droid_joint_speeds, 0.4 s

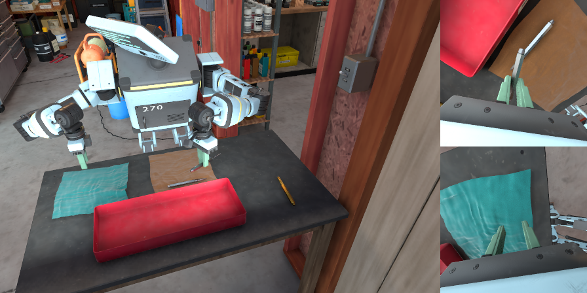R joints 81 65 -32 127 87 -115 -39, 404 -345 80, 0 -1 -100, -100 -1 0, 36. L joints 121 25 -78 92 88 -101 6, 539 98 87, 0 0 -100, -88 -48 -1, 14. Torso joints 314. Base. Camera 1428 -81 782, -79 22 -57, 27 96 0

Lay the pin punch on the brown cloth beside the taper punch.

[0.00, 0.00, 0.00, 0.00, 0.00, 0.00, 0.00, 0.67, -0.09, -0.33, -0.06, -0.03, -0.10, 0.08, -0.75, 1.00, 0.000, 0.000, 0.000, 0.000]
